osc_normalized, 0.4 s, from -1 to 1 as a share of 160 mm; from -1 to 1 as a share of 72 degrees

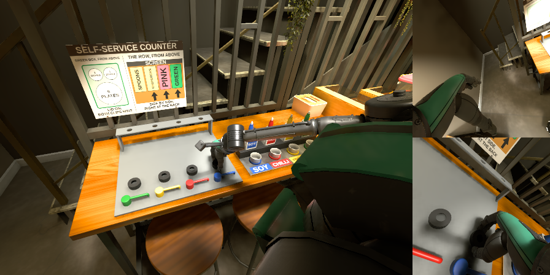R 392 -456 25, 0 0 -100, 85 -52 0, 37, tips 15 19 125, 23 71 125, 7 71 126, -10 40 66, -22 39 59. L 325 375 537, 0 0 -100, -100 0 0, 96, tips 15 12 123, 21 -106 124, 4 -106 125, -13 -107 122, -28 -104 102. Base. Head -45 36. Camera 67 -62 523, 57 -57 -59, -71 -71 1

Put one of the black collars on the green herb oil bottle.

[0.000, 0.000, 0.061, 0.000, 0.000, 0.000, 0.58, 0.006, 0.108, -0.020, -0.002, -0.024, -0.005, -0.006, -0.055, -0.008, 0.000, -0.001, -0.019, 0.005, 0.000, -0.019, 0.000, 0.000, 0.000, 0.000, 0.000, 0.000, -1.00, 0.000, 0.000, 0.000, 0.000, 0.000, 0.000, 0.000, 0.000, 0.000, 0.000, 0.000, 0.000, 0.000, 0.000, 0.000, 0.000, 0.000, 0.000, 0.000, 0.000]
